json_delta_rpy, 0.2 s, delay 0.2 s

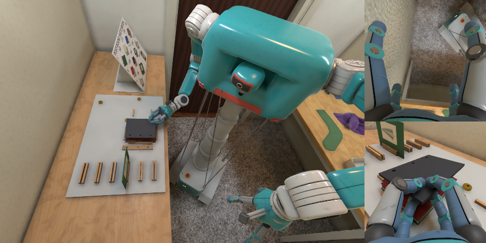R 283 -333 65, 95 -30 -12, -31 -75 -59, 4, tips 0 -8 122, 8 0 123, 0 10 122, -9 0 122. L 518 180 298, 0 0 -100, 0 -100 0, 126, tips 0 73 123, 73 0 123, 0 -73 123, -73 0 123. Base. Camera 714 -18 793, -57 -20 -79, -48 87 13

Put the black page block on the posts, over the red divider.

{"right": {"position": {"x": 0.9, "y": 1.0, "z": -4.7}, "rotation": {"roll": -1.1, "pitch": 1.9, "yaw": 0.0}, "grip": 0.00, "middle": {"middle_x": 0.0, "middle_y": 0.0, "middle_z": 0.9}}}
